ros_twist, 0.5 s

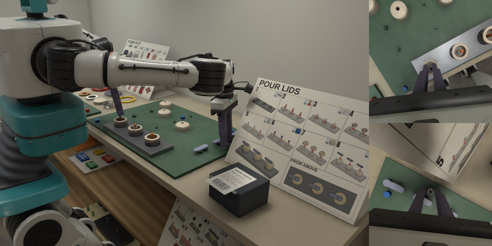R 556 -272 38, 3 -8 -100, -94 -33 0, 30. L 363 121 92, 17 -7 -98, -35 -94 1, 14. Base. Camera -210 -927 528, 61 70 -39, 75 -66 -1

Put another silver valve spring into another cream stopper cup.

right_twist: {linear: {x: 0.000, y: 0.001, z: -0.001}, angular: {x: 0.00, y: 0.00, z: 0.00}}
right_gripper: {position: 0.030}
left_twist: {linear: {x: 0.001, y: 0.001, z: -0.036}, angular: {x: 0.00, y: 0.00, z: 0.00}}
left_gripper: {position: 0.010}
cmd_vel: {linear: {x: 0.000, y: 0.000}, angular: {z: 0.000}}
